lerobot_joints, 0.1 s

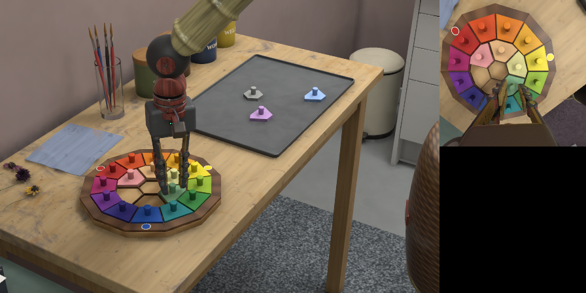R joints -9 33 27 76 0 43 70, 687 106 905, 1 0 -100, -87 -50 -1, 27. Torso joints 263. Base. Camera 339 1233 1721, 18 -83 -53, -98 -21 0
{"j1.pos": -9.2, "j2.pos": 33.3, "j3.pos": 27.0, "j4.pos": 75.7, "j5.pos": -0.1, "j6.pos": 42.9, "j7.pos": 69.6, "grip.pos": 21, "t1.pos": 263.1, "forward.pos": 0.0, "left.pos": 0.0, "turn_left.pos": 0.0}

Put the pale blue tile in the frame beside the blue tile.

{"j1.pos": -8.3, "j2.pos": 30.9, "j3.pos": 26.7, "j4.pos": 77.2, "j5.pos": -0.2, "j6.pos": 44.3, "j7.pos": 69.2, "grip.pos": 21, "t1.pos": 263.2, "forward.pos": 0.0, "left.pos": 0.0, "turn_left.pos": 0.0}
